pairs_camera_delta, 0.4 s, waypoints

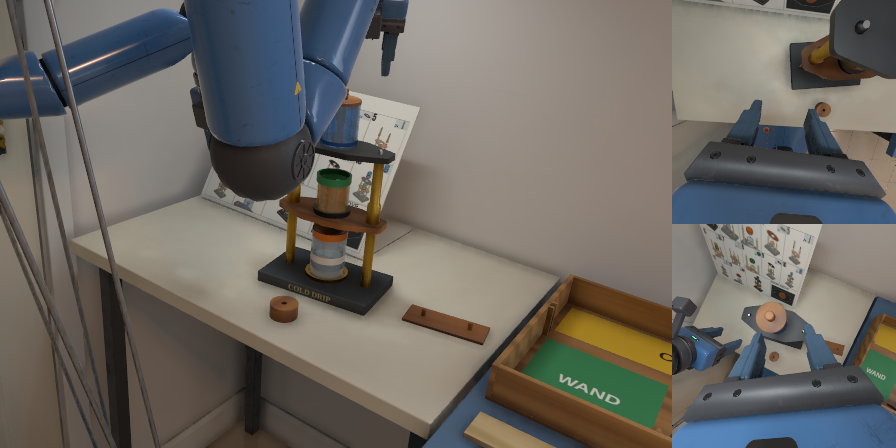R 37 -226 903, -5 56 83, 100 6 2, 54. L -155 -95 1004, 9 81 57, 75 32 -57, 60. Base. Camera 540, 8 -91 -40

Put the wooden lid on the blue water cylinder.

R: position x=+37 y=+21 z=-43 rotation rx=+0.9 ry=+7.0 rz=+2.7 grip=+15 | L: position x=+0 y=+0 z=+0 rotation rx=+0.0 ry=+0.0 rz=+0.0 | base forward=+0 left=+0 turn_left=+0.0
